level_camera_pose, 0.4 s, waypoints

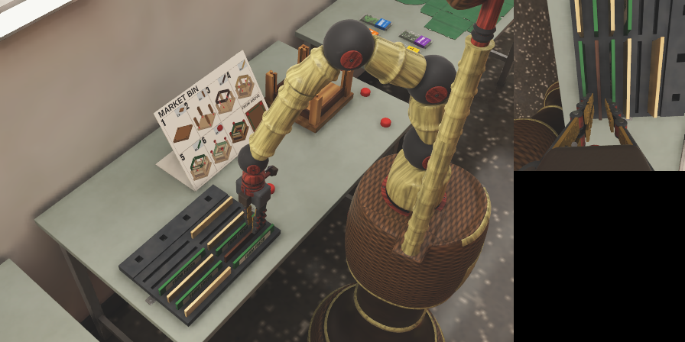R -13 1401 1047, 0 100 0, -76 -1 64, 24. Base. Camera 2306, 0 75 67, 100 0 0
R497850512500600500424499564024 B500500500

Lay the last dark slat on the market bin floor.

R497860513500600500423500564024
